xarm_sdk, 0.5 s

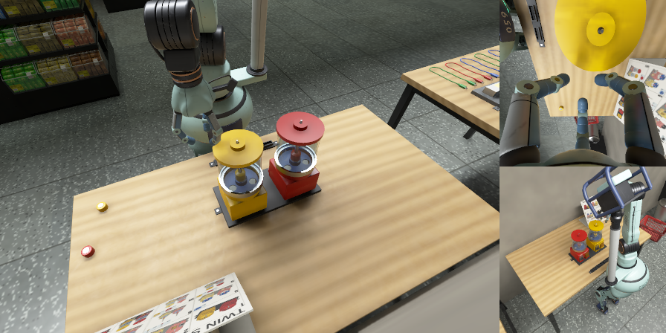R 330 -124 316, 1 2 -100, 86 -51 -1, 44, tips 0 -31 146, 25 15 146, -26 15 146. Base. Camera 793 -185 718, -61 24 -76, 39 92 -3
arm.set_servo_cartesian([330.1, -124.4, 315.9, -179.7, -1.4, 59.5])
arm.set_gripper_position(266)
arm.move_thumb(0.0, -31.2, 146.0)
arm.move_index(25.4, 14.6, 146.0)
arm.move_middle(-26.2, 15.2, 145.7)
base.move(0.0, 0.0, 0.0)

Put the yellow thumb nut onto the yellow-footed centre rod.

arm.set_servo_cartesian([286.5, -242.4, 257.8, -179.7, -0.9, 59.5])
arm.set_gripper_position(271)
arm.move_thumb(0.0, -31.2, 147.0)
arm.move_index(26.1, 15.2, 146.9)
arm.move_middle(-26.5, 15.6, 146.6)
base.move(0.1, 0.0, 0.0)
